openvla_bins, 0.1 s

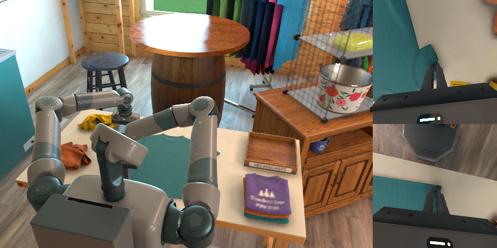R -260 263 1462, -2 84 55, -99 -11 12, 8. L -296 90 1723, -2 83 55, -99 -10 12, 8. Base. Camera 1045, 2 -83 -55

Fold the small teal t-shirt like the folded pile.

128 129 128 128 128 128 13 128 128 129 128 128 128 10 128 128 128
